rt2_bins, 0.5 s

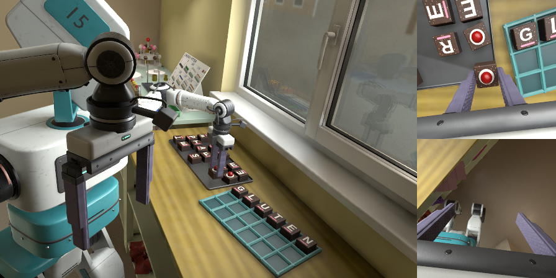R 401 -182 369, 0 0 -100, 0 -100 0, 128. L 253 520 76, 1 0 -100, 83 -56 0, 44. Base. Camera 717 -503 726, -41 81 -42, 87 49 10

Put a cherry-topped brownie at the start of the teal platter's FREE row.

0 128 128 128 128 128 128 0 184 88 125 129 127 153 168 128 128 128
